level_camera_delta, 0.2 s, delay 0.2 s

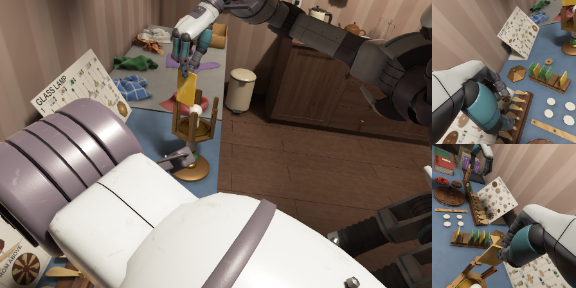R -31 329 727, -6 100 -7, -70 -9 -70, 0, tips 21 49 153, 25 68 155, 9 55 79. L -137 377 241, 3 100 -1, 67 -3 -74, 45, tips 22 -26 153, 33 -90 155, 9 -91 155. Base. Camera 1481, 8 61 79, 99 -14 0

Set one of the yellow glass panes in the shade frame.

R500524502500499500501t502513496i502487495m500500500 L500500500500500500499t500500500i500500500m499500500 B500500500
